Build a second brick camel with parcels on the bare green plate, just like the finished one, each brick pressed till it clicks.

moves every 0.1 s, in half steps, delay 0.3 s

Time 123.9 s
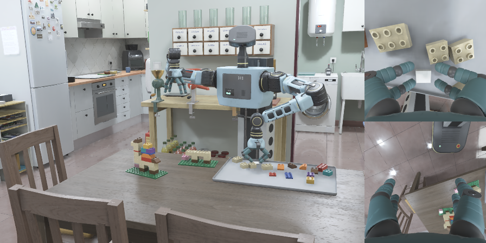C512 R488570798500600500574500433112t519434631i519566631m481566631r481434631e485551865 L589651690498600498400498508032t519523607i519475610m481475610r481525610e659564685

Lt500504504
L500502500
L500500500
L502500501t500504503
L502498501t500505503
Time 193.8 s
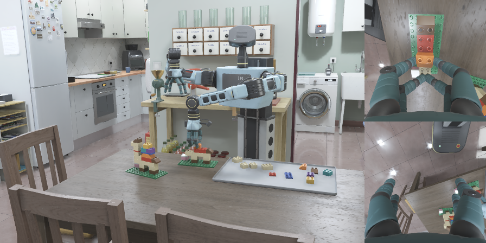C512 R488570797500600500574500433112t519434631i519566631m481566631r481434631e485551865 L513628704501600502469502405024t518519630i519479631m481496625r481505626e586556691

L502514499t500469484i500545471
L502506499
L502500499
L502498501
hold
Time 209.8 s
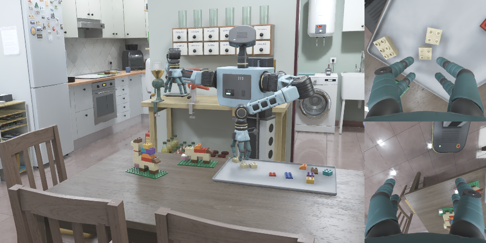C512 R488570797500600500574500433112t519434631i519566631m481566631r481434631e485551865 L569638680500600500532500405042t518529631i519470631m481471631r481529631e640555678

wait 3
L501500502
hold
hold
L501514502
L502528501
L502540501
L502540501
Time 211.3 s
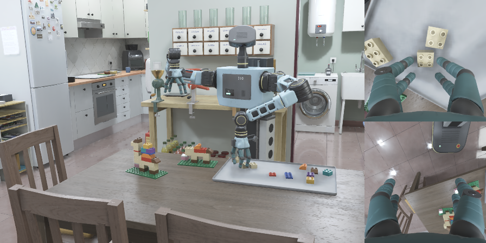C512 R488570797500600500574500433112t519434631i519566631m481566631r481434631e485551865 L569647680500600500532500405042t518529631i519470631m481471631r481529631e638558677

L502500501
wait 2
Lt500488500i500512500m500512500r500487500
hold
Lt500487500i500512500m500512500r500487500
Lt500499499i500500499m500511500
Lt500501499i500500499m500505500r500494499
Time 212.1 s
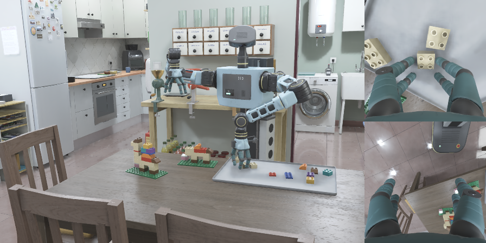C512 R488570797500600500574500433112t519434631i519566631m481566631r481434631e485551865 L569648681500600500532500405029t518522632i519477631m481478631r481521632e637559677

Lt500501499m500505500r500495499
Lt500485496i500520494m500514494r500483493
Lt500474489i500536483m500529482r500470481
Lt500466482i500546471m500537471r500462470
Lt500469483m500531475r500469475
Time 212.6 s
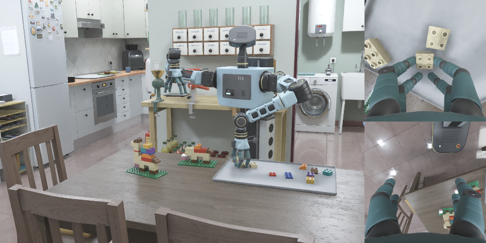C512 R488570797500600500574500433112t519434631i519566631m481566631r481434631e485551865 L569648680500600500532500405028t518521631i519477631m481489630r481510630e637559677

L502492501
L502482501
L495464503500502500500
L483446509500508500500
L457428519500516500500
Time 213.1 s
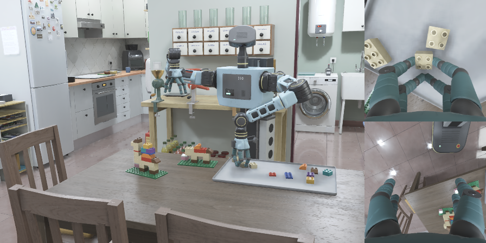C512 R488570797500600500574500433112t519434631i519566631m481566631r481434631e485551865 L569647680500600500532500405024t518518630i519477631m481495628r481504627e638558677

L424416532500524500500e439466494
L398412543500530500500e409462496
L381416550500532500500
L373424554500532500500
L368432557500532500500
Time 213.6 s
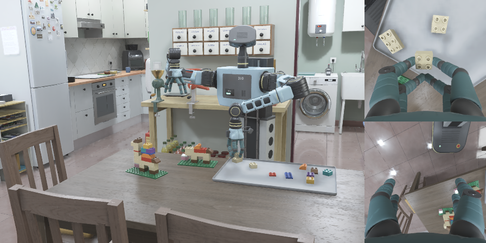C512 R488570797500600500574500433112t519434631i519566631m481566631r481434631e485551865 L558632685500600500520500402024t518518630i519477631m481495628r481504627e630553677

L366440558500532500500
L363448560499534502500
L362462559501536502500
L359476560501536502500
L371498556499536502500
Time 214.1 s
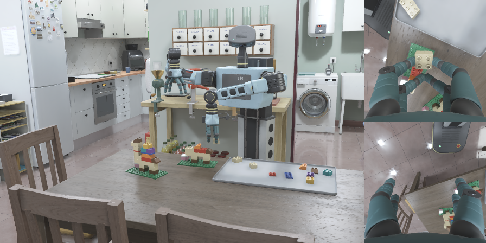C512 R488570797500600500574500433112t519434631i519566631m481566631r481434631e485551865 L529618697501600500496500400024t518518630i519477631m481495628r481504627e602548682

L393524545499532504500
L426544530499526504500
L462552516
L486548504
L498536499
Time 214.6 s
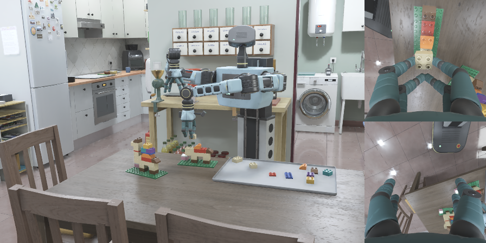C512 R488570797500600500574500433112t519434631i519566631m481566631r481434631e485551865 L503618708501600501471501404024t518518630i519477631m481495628r481504627e578553698

L502522499
L502510499
hold
hold
hold
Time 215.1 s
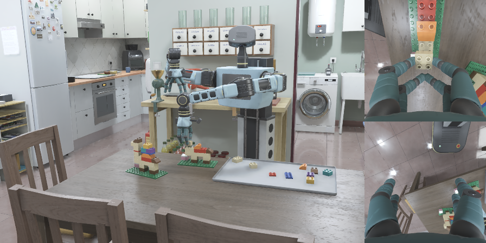C512 R488570797500600500574500433112t519434631i519566631m481566631r481434631e485551865 L501625709500600500468500405024t518518630i519477631m481495628r481504627e576557701

hold
hold
hold
L504498499
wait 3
L503506497502502499500
L504510495507502496500t500471485i500546470
L504512495
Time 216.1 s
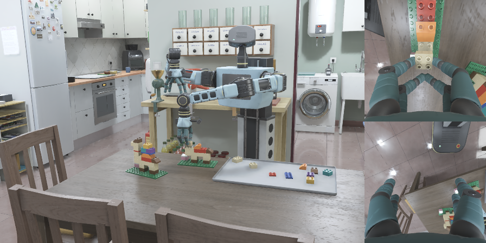C512 R488570797500600500574500433112t519434631i519566631m481566631r481434631e485551865 L501625709500600500468500405024t518518630i519477631m481495628r481504627e576557700

hold
L502502499
L502500499
hold
L506500502
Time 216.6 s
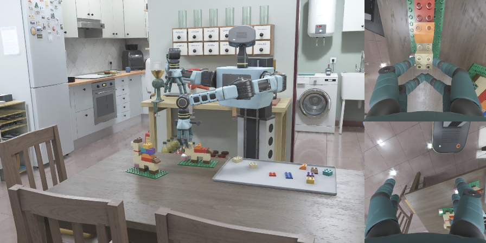C512 R488570797500600500574500433112t519434631i519566631m481566631r481434631e485551865 L501627708502600503468504405024t518518630i519477631m481495628r481504627e576558701

L505500504
L503500503
L499500502
hold
L500502500
L502502499
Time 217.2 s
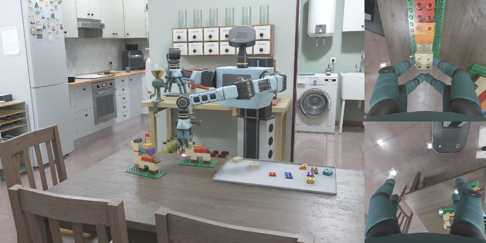C512 R488570797500600500574500433112t519434631i519566631m481566631r481434631e485551865 L501627708502600503468504405024t518518630i519477631m481495628r481504627e576558701

L504506499
L504510499
L504514499
L504518499
L504518499
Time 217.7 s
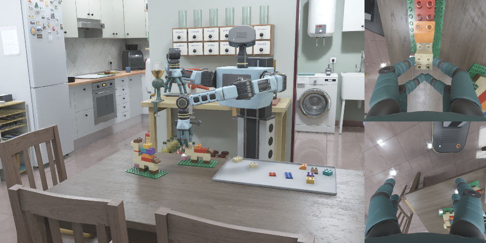C512 R488570797500600500574500433112t519434631i519566631m481566631r481434631e485551865 L501628708502600503468504405024t518518630i519477631m481495628r481504627e575559701

L504516499
hold
L504514499t500470484i500546471
L504506499
L504498499
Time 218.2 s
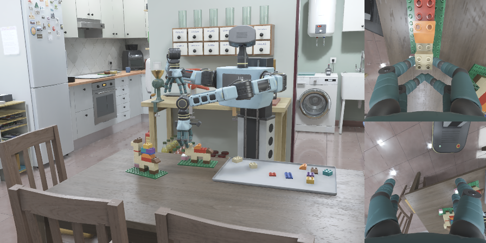C512 R488570798500600500574500433112t519434631i519566631m481566631r481434631e485551864 L501629708502600503468503405024t518518630i519477631m481495628r481504627e575559702

hold
hold
hold
Lt500477489i500537481m500524483r500476483
Lt500492497i500514496m500509495r500491495
Lt500501500i500499500m500499500r500501500
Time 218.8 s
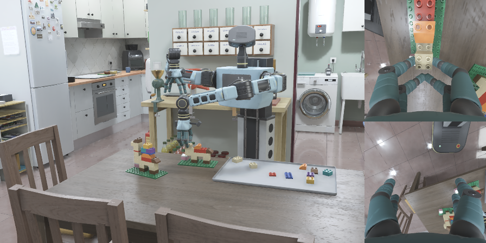C512 R488570797500600500574500433112t519434631i519566631m481566631r481434631e485551864 L501628708502600503468504405024t518518630i519477631m481495628r481504627e576559701

Lt500503500i500497500m500497500r500503500
Lt500505500i500495500m500496500r500505500
Lt500513500i500489499m500482502r500519502
L502498501i500489500m500481503r500520503
Lt500506501i500496500m500483503r500518503
Li500503500m500490501
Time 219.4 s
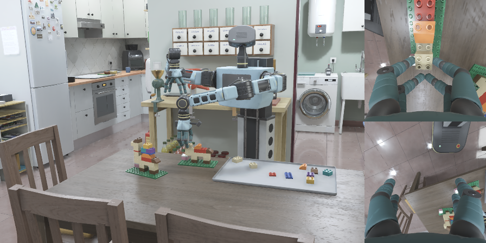C512 R488570797500600500574500433112t519434631i519566631m481566631r481434631e485551865 L501629708502600503468504405033t518522630i519473631m481491628r481508628e576559701

Lr500506501
Lm500497500
hold
hold
L504488501m500499500
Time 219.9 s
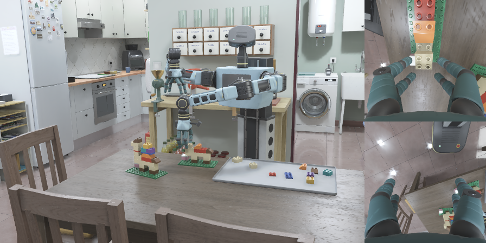C512 R488570797500600500574500433112t519434631i519566631m481566631r481434631e485551865 L501628708502600503468504405045t518530631i519469631m481471631r481529631e576559701

L506474500
L518454497
L538444492500502500500
L581446480
L621460471500504500500e609456415
L650478465500504500500
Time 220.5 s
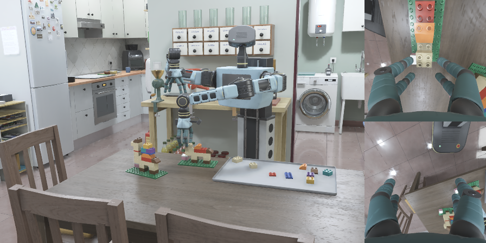C512 R488570797500600500574500433112t519434631i519566631m481566631r481434631e485551865 L502625708502600503468504405044t518530631i519470631m481470631r481530631e577557700

L663490463500504500500
L667500464
L667506464501502498500
L665510465499504498500
L665514463
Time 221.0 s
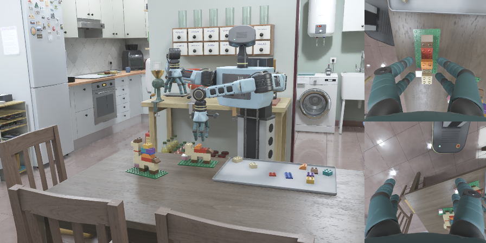C512 R488570797500600500574500433112t519434631i519566631m481566631r481434631e485551865 L529617701500600502465502406044t518530631i519470631m481470631r481530631e606548681

L665516463
L665520463501502498500
L665522465501504498500
L665522465
L663524465
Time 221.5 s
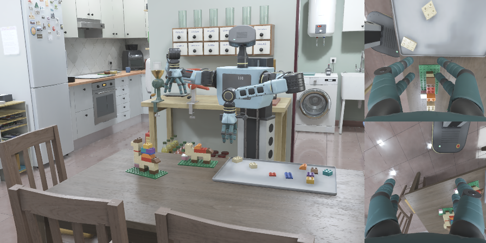C512 R488570797500600500574500433112t519434631i519566631m481566631r481434631e485551865 L560619693500600501464501407044t518530631i519470631m481470631r481530631e634549677

L663526465499502498500
L663530465499504498500
L663532465e617532626
L662534467e597532631
L658536467499502498500e577526627
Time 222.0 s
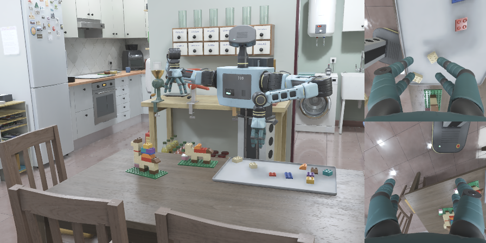C512 R488570797500600500574500433112t519434631i519566631m481566631r481434631e485551865 L598624684499600501462501408044t518530631i519470631m481470631r481530631e676557696

L642536471499504498500e554516608
L622536476e536508584
L589536482
L560536488
L531530495
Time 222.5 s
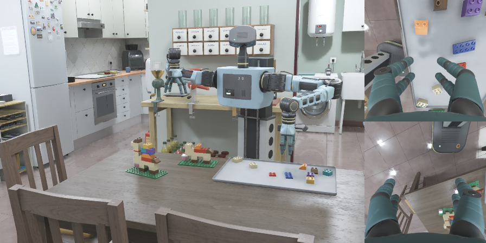C512 R488570797500600500574500433112t519434631i519566631m481566631r481434631e485551864 L627631677499600501460500408044t518530631i519470631m481470631r481530631e691561717

L515522498
L506514500
hold
hold
hold
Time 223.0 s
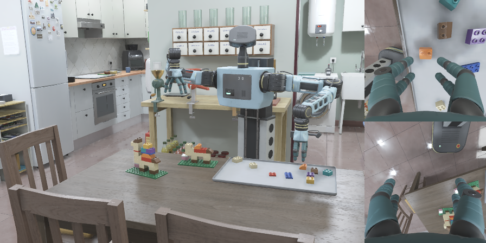C512 R488570797500600500574500433112t519434631i519566631m481566631r481434631e485551864 L639638674500600500459500409044t518530631i519470631m481470631r481530631e693562724

hold
hold
L498498501
L497500503
hold
L499500502
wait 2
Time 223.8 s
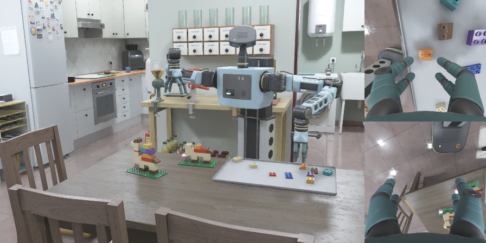C512 R488570797500600500574500433112t519434631i519566631m481566631r481434631e485551864 L639639674500600500459500409044t518530631i519470631m481470631r481530631e693561723

L499514502
L498528501
L498538501499502502500
L500540500
L502534501
L502524501e496506493
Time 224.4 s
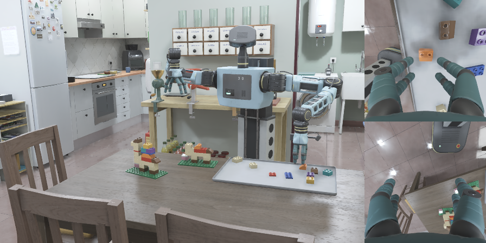C512 R488570797500600500574500433112t519434631i519566631m481566631r481434631e485551864 L639643674500600500459500409044t518530631i519470631m481470631r481530631e693561722

L501512502
hold
hold
hold
Lt501488500i500512500m500512500r500488500
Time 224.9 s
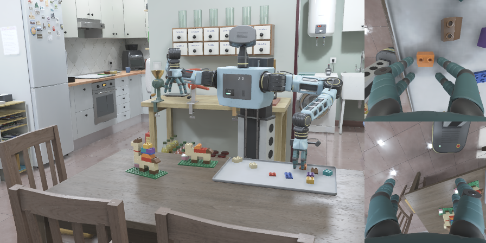C512 R488570797500600500574500433112t519434631i519566631m481566631r481434631e485551864 L639648674500600500458500409044t518530631i519470631m481470631r481530631e692562720

hold
Lt500487500i500512500m500512500r500488500
Li500506500m500512500r500488500
Lt500488495i500518493m500515494r500485494
Lt500478489i500535482m500528484r500471483
Lt500470483i500546470m500535474r500465473
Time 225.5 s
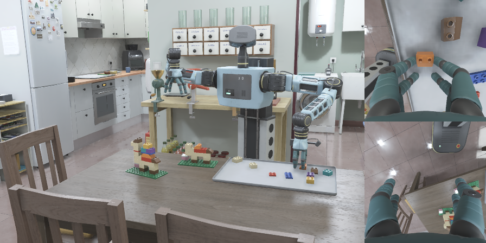C512 R488570797500600500574500433112t519434631i519566631m481566631r481434631e485551864 L639648674500600500458500409028t519521632i519477632m481480631r481519631e692562720

Lm500526480r500473479
L499492502t500469484i500547469m500527480r500473480
L499482502
L495472503500506500500
L486466504500518500500
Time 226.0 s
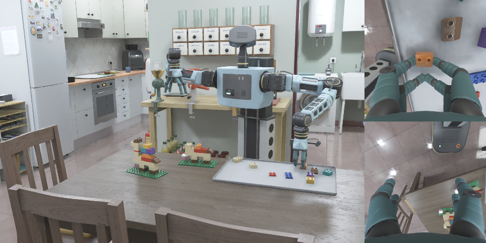C512 R488570797500600500574500433112t519434631i519566631m481566631r481434631e485551864 L639648674500600500458500409024t518519630i519478631m481495626r481504626e692562720

L471466508500536500500
L451464511500554500500
L433464516500568500500e484496462
L422464518500574500500e477502451
L413466520500576500500
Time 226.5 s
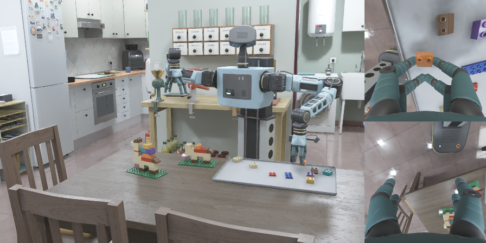C512 R488570797500600500574500433112t519434631i519566631m481566631r481434631e485551864 L637642675500600500450500413024t518518630i519478631m481495626r481504626e692561721

L406466522500576500500
L403468524500574500500
L399468524500574500500
L397470524500574500500
L395470525499576502500
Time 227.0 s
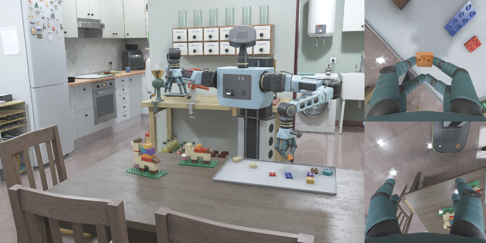C512 R488570797500600500574500433112t519434631i519566631m481566631r481434631e485551864 L618634679500600500410500456024t518518630i519478631m481495626r481504626e685560706

L393472525501576502500
L392472526501576502500e405478426
Re501498502 L392472526501574502500e397472432
L392474526499574502500
L393476525499574502500
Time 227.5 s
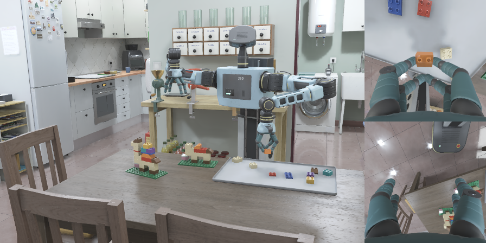C512 R488570797500600500574500433112t519434631i519566631m481566631r481434631e485551864 L598629683501600500400501505024t518518630i519478631m481495626r481505626e672557692

L393476525499574502500
L392476526500576500500
L393478525499576502500
L395480525501576502500e389486488
L399482524501574502500e395486496
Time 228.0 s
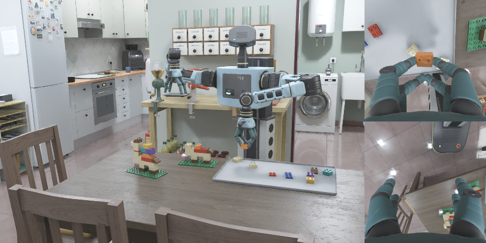C512 R488570797500600500574500433112t519434631i519566631m481566631r481434631e485551865 L572623689501600500422501562024t518518630i519478631m481495626r481505626e643551678

L401484523501574502500
L404486522499574502500
L408488521499574502500
L413490520499574502500
L424494517499570502500
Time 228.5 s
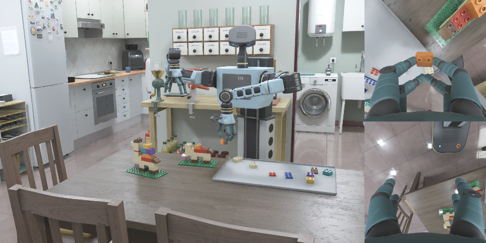C512 R488570797500600500574500433112t519434631i519566631m481566631r481434631e485551865 L549619695501600500467500595024t518518630i519478631m481495626r481504626e620548677

L440498512499562502500
L458504508499550502500
L474508505499538502500
L484512504499524502500t500470485i499547468
L494514500
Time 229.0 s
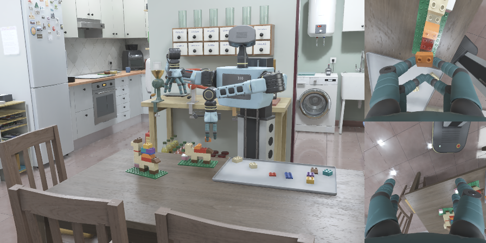C512 R488570797500600500574500433112t519434631i519566631m481566631r481434631e485551865 L532618699501600500518500598024t518518630i519478631m481495626r481504626e604549681

L500512500
hold
hold
hold
L502500501
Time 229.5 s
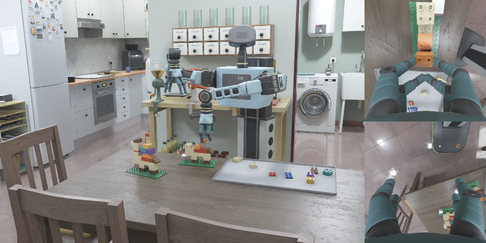C512 R488570797500600500574500433112t519434631i519566631m481566631r481434631e485551865 L529620699500600500532500595024t518519630i519478631m481495626r481505626e602551682

hold
L504506501499502502500
L506516502496502501500
L506524502496502501500
L504526501
L499522502
L499518502
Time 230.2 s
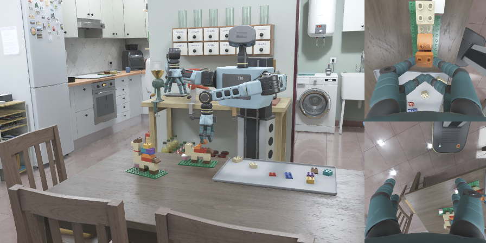C512 R488570797500600500574500433112t519434631i519566631m481566631r481434631e485551865 L529622700500600499533501595024t518519630i519478631m481495626r481504626e602551682

L499512502
L502508501
L502506501
L502506501
L502508501
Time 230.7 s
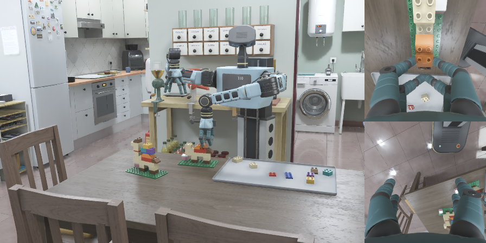C512 R488570797500600500574500433112t519434631i519566631m481566631r481434631e485551865 L529626700500600498533502594024t518519630i519478631m481495626r481504626e601553682

L502510501
L502514499
L502518499
L502522499
L502520499
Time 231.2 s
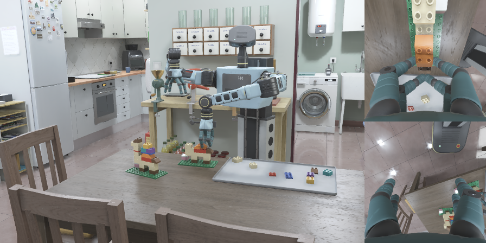C512 R488570797500600500574500433112t519434631i519566631m481566631r481434631e485551865 L529627700499600498533503594024t518519630i519478631m481495626r481505626e601554682

L502516499
Lt500471486i499547467
L501500498500500500500t500469483i500546470
hold
hold
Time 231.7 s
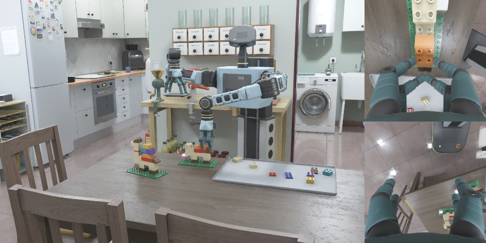C512 R488570798500600500574500433112t519434631i519566631m481566631r481434631e485551865 L529629700498600498533503594024t518519630i519478631m481495626r481505626e601555682

hold
hold
Lt500472486i500543474m500524483r500476483
Lt500475489i500538480m500522486r500478486
Lt500491500i500519495m500504501r500496501
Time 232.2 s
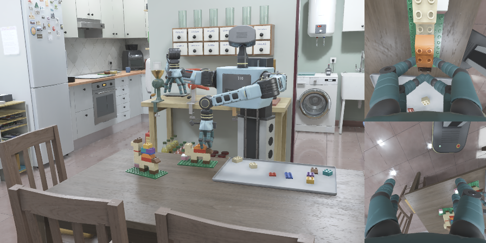C512 R488570797500600500574500433112t519434631i519566631m481566631r481434631e485551865 L528628700498600498533503594024t518519630i519478631m481495626r481505626e601555682

Lt500516505i500489505m500476509r500524509
Lt500538503i500465502m500452508r500549508
Lt500542500i500460500m500444503r500556503
Lt500532496i500464496m500458498r500541498
Lt501516496m500475495r500525495
hold
